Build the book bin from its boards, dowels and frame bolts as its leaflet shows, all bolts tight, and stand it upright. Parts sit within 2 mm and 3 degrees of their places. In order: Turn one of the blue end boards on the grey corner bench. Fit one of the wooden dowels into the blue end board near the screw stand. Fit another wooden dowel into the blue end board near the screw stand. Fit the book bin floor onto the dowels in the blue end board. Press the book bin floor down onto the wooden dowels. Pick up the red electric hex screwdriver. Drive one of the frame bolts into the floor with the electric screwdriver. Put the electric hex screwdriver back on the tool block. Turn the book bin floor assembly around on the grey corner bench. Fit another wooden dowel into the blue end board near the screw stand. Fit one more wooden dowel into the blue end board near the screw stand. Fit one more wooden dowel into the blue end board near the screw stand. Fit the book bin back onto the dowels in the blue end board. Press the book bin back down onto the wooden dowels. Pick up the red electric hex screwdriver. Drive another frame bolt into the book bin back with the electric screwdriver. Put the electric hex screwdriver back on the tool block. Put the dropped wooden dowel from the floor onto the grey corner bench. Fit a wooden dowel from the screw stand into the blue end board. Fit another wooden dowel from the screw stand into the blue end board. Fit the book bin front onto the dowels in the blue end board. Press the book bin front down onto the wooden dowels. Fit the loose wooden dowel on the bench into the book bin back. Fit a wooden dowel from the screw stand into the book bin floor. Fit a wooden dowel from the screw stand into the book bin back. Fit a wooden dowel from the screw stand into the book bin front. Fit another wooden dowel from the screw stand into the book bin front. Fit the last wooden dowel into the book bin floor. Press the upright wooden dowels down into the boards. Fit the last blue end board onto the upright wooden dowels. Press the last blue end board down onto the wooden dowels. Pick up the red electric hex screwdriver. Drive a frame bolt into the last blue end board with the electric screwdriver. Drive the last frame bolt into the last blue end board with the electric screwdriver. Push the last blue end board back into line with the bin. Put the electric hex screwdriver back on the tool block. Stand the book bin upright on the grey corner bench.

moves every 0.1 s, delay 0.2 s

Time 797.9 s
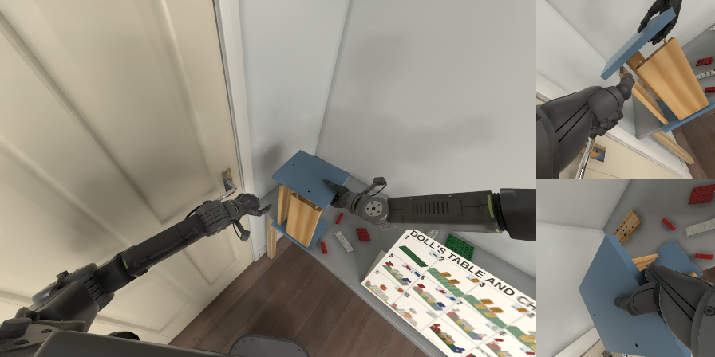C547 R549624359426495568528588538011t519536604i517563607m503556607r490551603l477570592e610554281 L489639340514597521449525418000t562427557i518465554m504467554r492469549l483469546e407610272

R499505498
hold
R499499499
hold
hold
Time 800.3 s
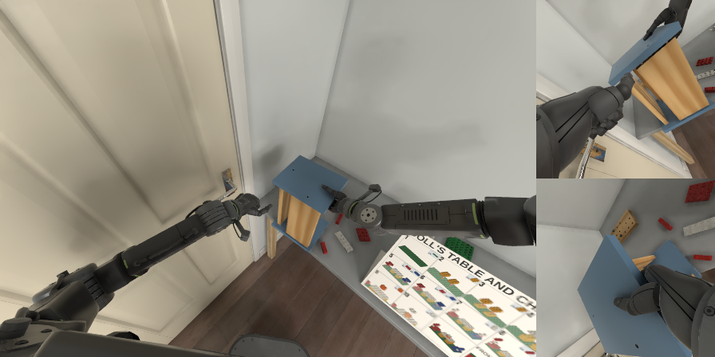C547 R549630360427495569529588537010t519536604i517563607m503555607r490551603l477570592e609560283 L489639340514597521449525418000t562427557i518465554m504467554r492469549l483469546e407610272

L527485532505508518500
R500500499 L538480533502510517500
L547476529499512514500
L552473524495513511500
L555472518492513507500
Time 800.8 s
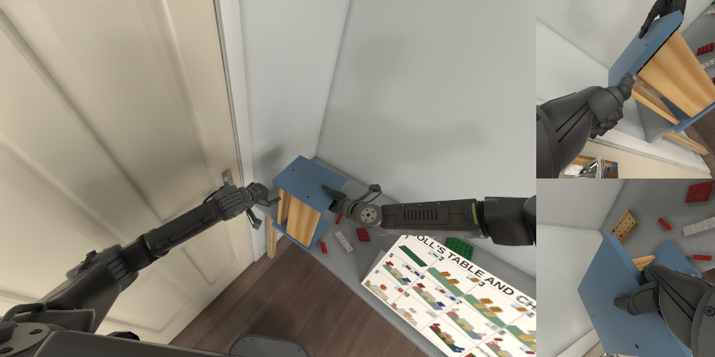C547 R549630360427495569529588537010t519536604i517562607m503555607r490551603l477570592e609560283 L497635350498597525439519423000t562427557i518465554m504467554r492469549l483469546e418608285

L557471515489512504500
L557471514487510500500e552462538
L554473516486507498500e547451537
L544484525487501494500e540452530
L532498535489495491500e538466517
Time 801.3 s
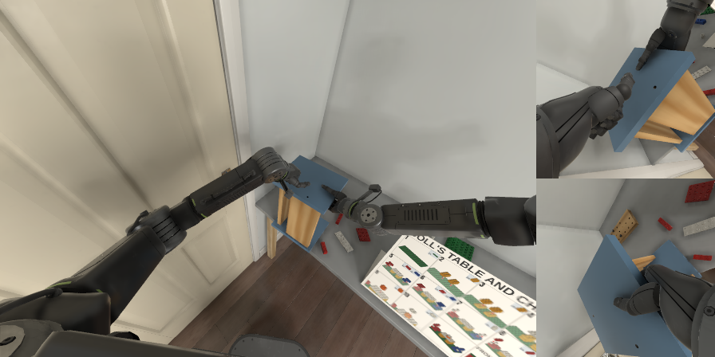C547 R549630359427495569529588537010t519536604i517562607m503555607r490551603l477570592e609560282 L520624359491599513424502435000t562427557i518465554m504467554r492469549l483469546e442598303

L514514535494492492500
L499525528498492495500
L491527519501494497500
L490523512
L493518507501497499500
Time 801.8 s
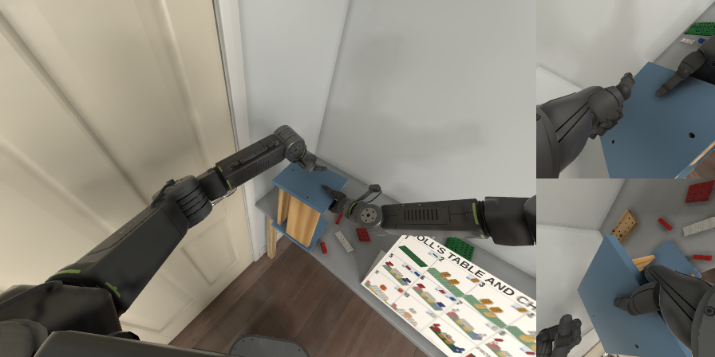C547 R549630359427495569529588537010t519536604i517562607m503555607r490551603l477570592e609560282 L533624371499600499427498432000t562427557i518465554m504467554r492469549l483469546e456585311

L496514502
L498512500
L499510499
L499509499
L499508499
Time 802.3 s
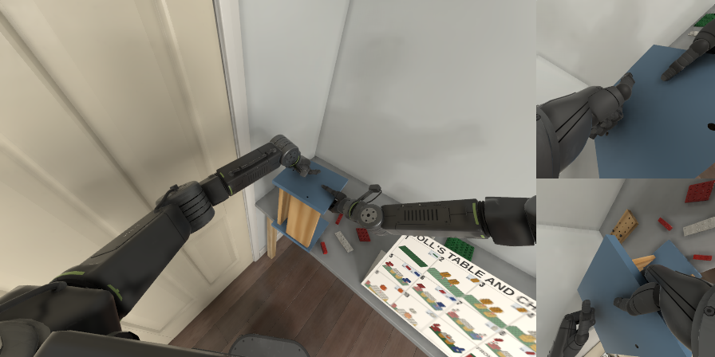C547 R549630359427495569529588537010t519536604i517562607m503555607r490551603l477570592e609560282 L531632374500600500430500429000t562427557i518465554m504467554r492469549l483469546e457588309

L498509499m500499500
L498511499m500498501
L498514498
L498516498m501497503
L498516498m501498504
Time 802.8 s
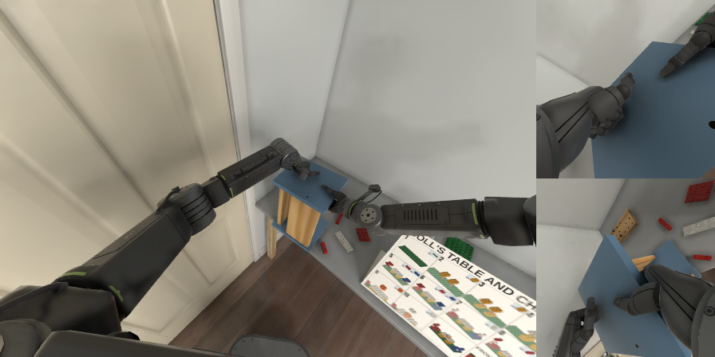C547 R549630359427495569529588537010t519536604i517563607m503555607r490551603l477570592e609560283 L531634375501600501430501429000t562427557i518465554m504467553r492469549l483469546e458589309

Lm500498505
Lm499498507
hold
L498515499497500502500m499498508
hold
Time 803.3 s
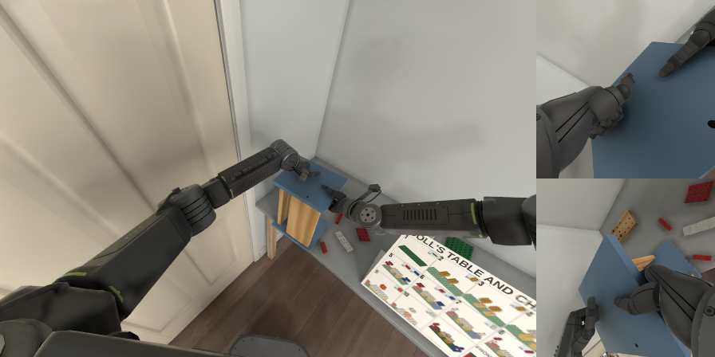C547 R549631360428495569530588537010t519536604i517563607m503556607r490551603l477570592e609561284 L531634376502600503430503429000t562427557i518465554m505466553r492469549l483469546e458589310

hold
L499517499m499496505
L499519499m500495504
R500501500 L499521499m500494503
L499522498m501494503
R501500501 L501501501500500500500
hold
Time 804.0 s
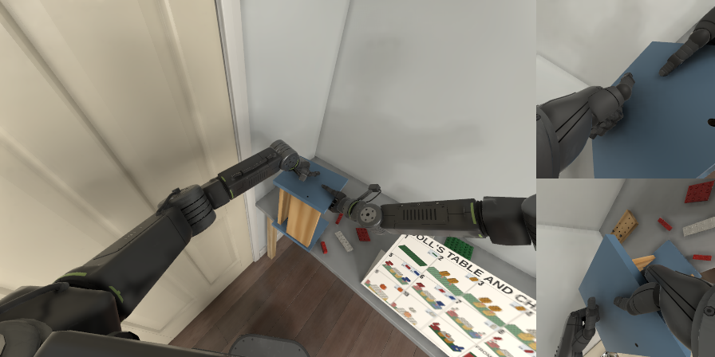C547 R549631361428495569530588537010t520537604i517564607m503556608r490551603l477570592e609561284 L531635376502600504430504429000t562427557i518465554m504466553r492469549l483469546e458590310

R501500501 L501501502
Lm500498502
Lm500497502
R500500500500500500500t499528484i500486497m501489496 Lm500497502
Rt499513494i500493499m500495498 Lm500497502
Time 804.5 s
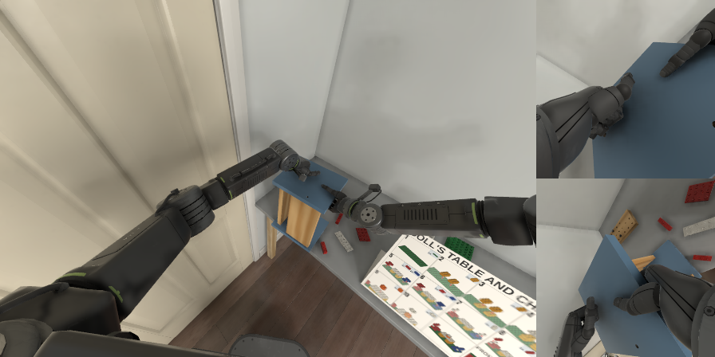C547 R549631360427495569529588537010t519536604i517562607m503555607r490551603l477570592e609560283 L531634376503600505430505429000t562427557i518465554m505461556r492469549l483469546e457590309

Rt500499500i500501500m500501500 Lm500497501
Rt500499500r500501500l500501500 Lm500497501
Rt500499500i500502500m500502500r500502500l500502500 Lm500497501
R500499499t500499500i500502500m500502500r500504500 Lm500497502
R500499498t500497499i500504499m500504499r500505500l501502500 L499502499m500497501
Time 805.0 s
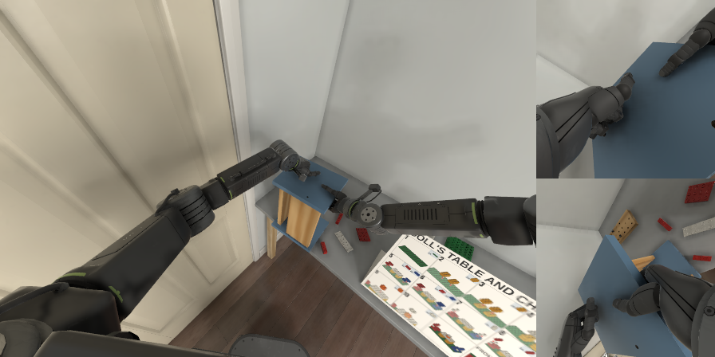C547 R549631360427496569530588537014t519533605i517564607m502556607r490551603l477570592e609560283 L531634376502600504430505429000t562427557i518465554m505457557r492469549l483469546e457590309

R503500495t497487500i500504499m501507499r500509500l500509498 Lm500497501
R506500492t495482500i501506498m501510498r500510500l500512496 Lm500497501
R511501487t495479500i501509499m501513499r500514500l499513495e513508484 Lm500497501
R516501482t496483500m500511499r500512500l500508496 Lm500497501
R523501476i500504500m500506500r500510499
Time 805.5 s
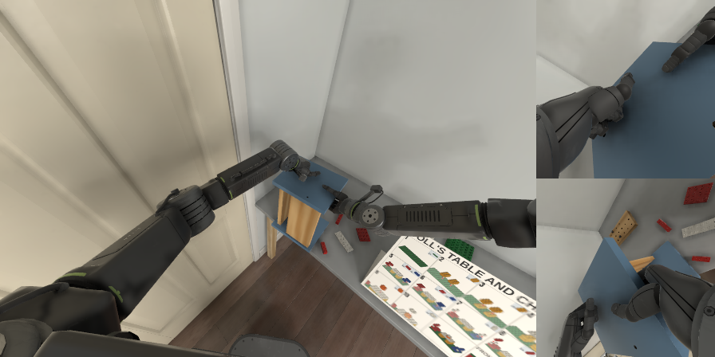C547 R550631359427495569529588537026t518526604i517568606m503562606r490558603l477577591e610560281 L531635375502600504430505429000t562427557i518465554m505453559r492469549l483469546e457590308

R528501471i500499500l500502499e525508463 Lm500497501
R532501469e526509457 L498497498
R532501468i500498500l500499501 L497491498m499497501
R527498470503497496500l500498501 L494484495m499497500
R521493473507494490500l500497502 L489478490
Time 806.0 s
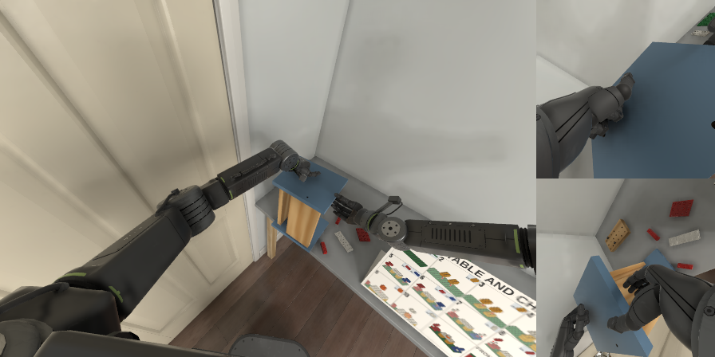C547 R561632349428496569530588537055t513506605i518574606m503573605r490574602l477587586e619563268 L531634375502600504430504429000t562427557i518465554m505450562r492469549l483469546e457590309

R514489476509491485500l500497502e512496470 L484476485
R508487478510489483500l500496502e510495473 L482475483
R505488481510488483500l500496502e508496476 L482475482
R503489483509487483500l500496502e506496480 L482475483
R501491485508487483500l500497502e505497482 L486481487
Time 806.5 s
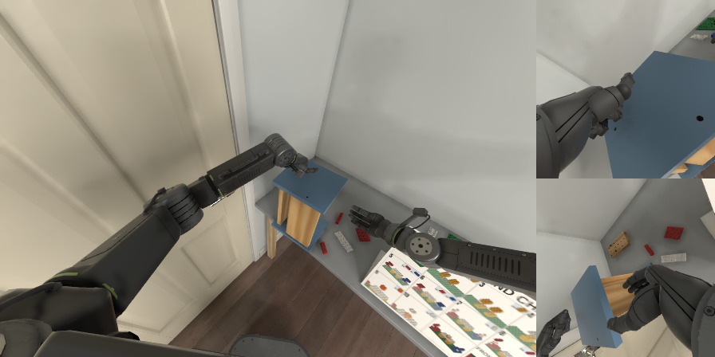C547 R570629337421501562538579547055t513505605i518573606m503573605r490574602l477583588e626563252 L527626371502600504430504429000t562427557i518465554m504448563r492469549l483469546e449589309

R499491487508486483500l500496502e504495486 L491489492
R497492489508486483500l500496501 L496496496
R495492490507485484500l500497501
R493493491506485484500
R493494492506484485500
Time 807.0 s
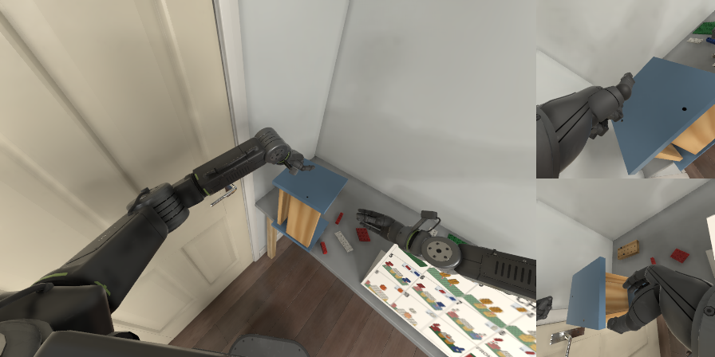C547 R571626331413514548545563563055t513505605i518573606m503573605r490574602l477578591e629560245 L522619367502600504430504429000t562427557i518465554m504448563r492469549l483469546e442589309

R492494493506483485500
R492495493506483485500
R491494494506483485500
R490494494505483486500
R490494495505482486500
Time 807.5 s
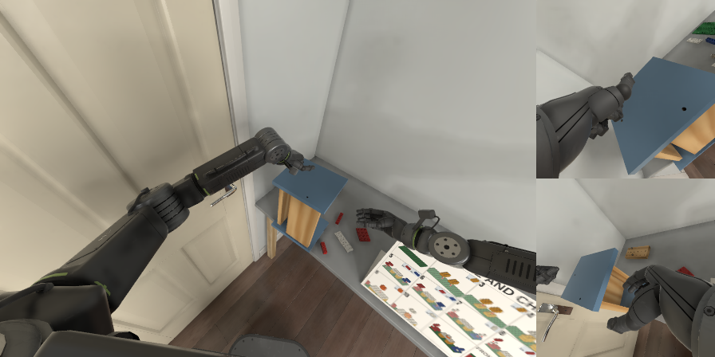C547 R569624327410533527540544580055t513505605i518573606m503573605r490574602l477573592e629558243 L522619367502600503430504429000t562427557i518465554m504448563r492469549l483469546e442589309

R490494495505482487500
R491495494506481488500
R491495494506481488500
R491494494506481488500
R491493495506481489500
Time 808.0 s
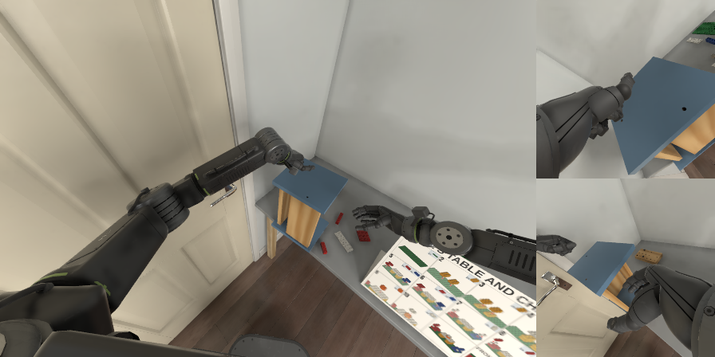C547 R565623324414550506524530592055t513505605i518573606m503573605r490574602l477573592e629558243 L522619367502600503430504429000t562427557i518465554m504448563r492469549l483469546e442589309

R491494495506481490500
R492494495506480490500
R493494495507480490500
R493494495507480491500
R493494495507480492500
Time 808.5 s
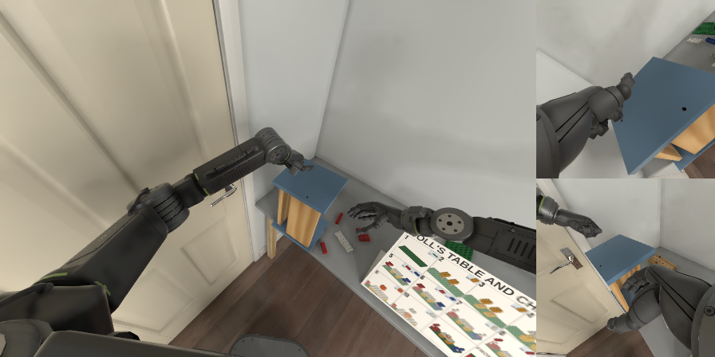C547 R563621322424564488500519598055t513505605i518573606m503573605r490574602l477573592e629558244 L522619367502600503430504429000t562427557i518465554m504448563r492469549l483469546e442589309

R494494495507480492500
R494494495508480492500
R495494495508480493500
R495494495508479493500
R495495495508479494500
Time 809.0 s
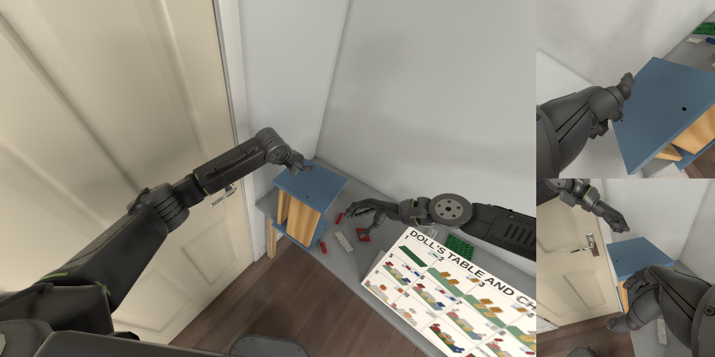C547 R561620319439575474473510596055t513505605i518573606m503573605r490574602l477573592e628559247 L522619367502600503430504429000t562427557i518465554m504448563r492469549l483469546e442589309

R496495495508479494500
R496495495508480494500
R497495495508480495500
R497496495508479495500
R498497495509479496500
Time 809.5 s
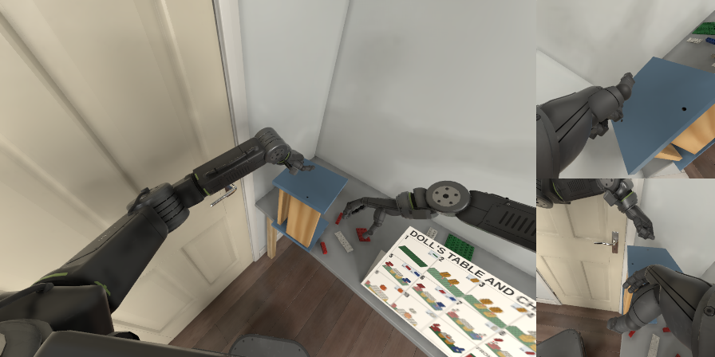C547 R560618318454583468447504585055t513505605i518573606m503573605r490574602l477573592e627559250 L522619367502600503430504429000t562427557i518465554m504448563r492469549l483469546e442589309

R498497495509479496500e497498510
R498497496509479496500
R499498496509480496500
R500499496509480496500
R500500496509479497500
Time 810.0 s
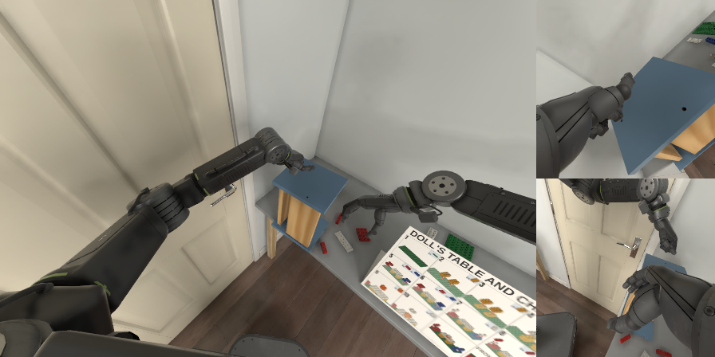C547 R560617316472591468422498562055t513505605i518573606m503573605r490574602l477573592e626559254 L522619367502600503430504429000t562427557i518465554m504448563r492469549l483469546e442589309

R501501496510479497500
R502502496510479497500
R502502496510480497500
R502503497510480498500
R503504497510480498500
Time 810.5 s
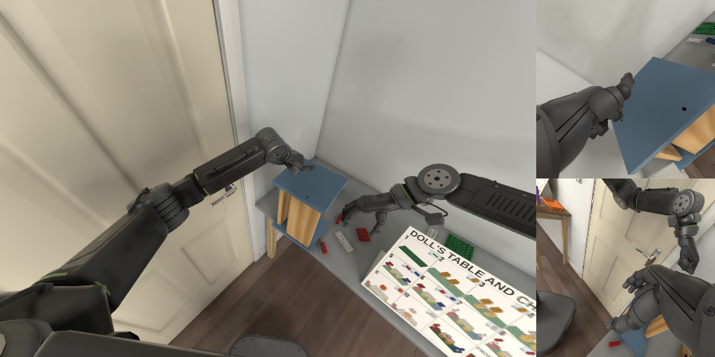C547 R562618315486596475406495534055t513505605i518573606m503573605r490574602l477573592e625559257 L522619366502600503430504429000t562427557i518465554m504448563r492469549l483469546e442589309

R505506497510479498500e497501507
R507507498510479497500e497500507
R508508498510480497500e497499507
R509510498510480497500
R509511497510480497500
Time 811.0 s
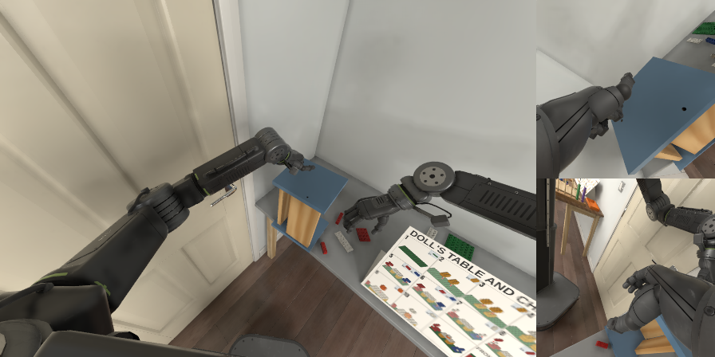C547 R564620314494599487400495503055t513505605i518573606m503573605r490574602l477573592e624560259 L522619366502600503430504429000t562427557i518465554m504448563r492469549l483469546e442589309

R507508498508485497500
hold
R501501499502497499500
hold
hold
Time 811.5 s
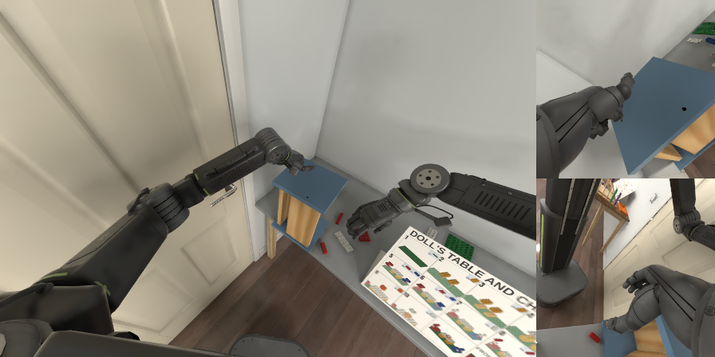C547 R568624314500600500403500478055t513505605i518573606m503573605r490574602l477573592e624560260 L522619366502600503430504429000t562427557i518465554m504448563r492469549l483469546e442589309

hold
hold
R498499499
R497499499 L498499499
hold
hold
L498499499
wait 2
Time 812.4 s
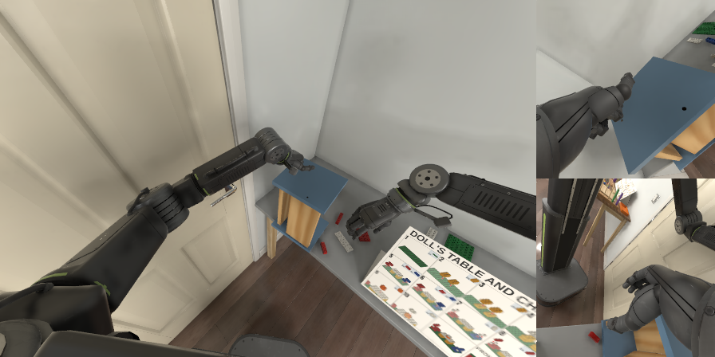C547 R568624314500600500403500477055t513505605i518573606m503573605r490574602l477573592e624561260 L522619367502600503430504429000t562427557i518465554m504448563r492469549l483469546e442589309

hold
B499496500
B498491499
B496486498
B494480497
R502500497 B493474497
B492469496
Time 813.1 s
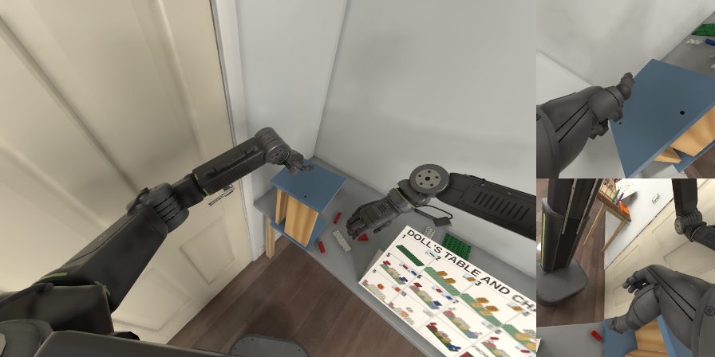C547 R568624314500600500403500477055t513505605i518573606m503573605r490574602l477573592e625561259 L522619366502600503430504429000t562427557i518465554m504448563r492469549l483469546e443589308

B491465496
B490461495
B488456494
B487452494
B486448494
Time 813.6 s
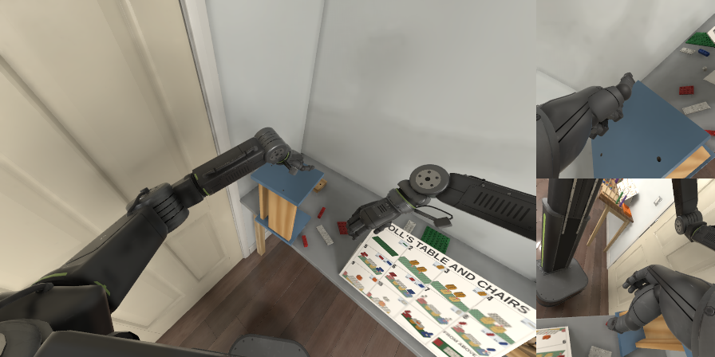C547 R568624314500600500403500477055t513505605i518573606m503573605r490574602l477573592e624561259 L522619366502600503430504429000t562427557i518465554m504448563r492469549l483469546e442589309

B485445493
B484443493
B484441492
B484439492
B483437492
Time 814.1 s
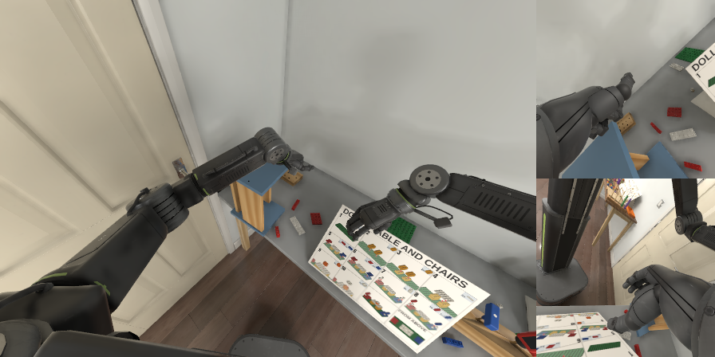C547 R568624314500600500403500477055t513505605i518573606m503573605r490574602l477573592e624561259 L522619366502600503430504429000t562427557i518465554m504448563r492469549l483469546e442589309

B483436492
B483436492
B483436492
B483436492
B483437492
